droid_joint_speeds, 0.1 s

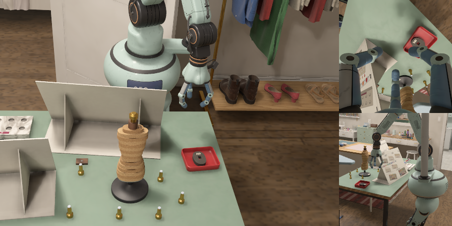R joints -21 15 124 -3 36 18, 360 140 190, 1 0 -100, 99 10 1, 57, tips 0 -36 147, 31 18 147, -32 18 147. Torso joints 310. Base. Camera 1527 -155 991, -80 15 -58, 12 99 9

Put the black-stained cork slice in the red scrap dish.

done
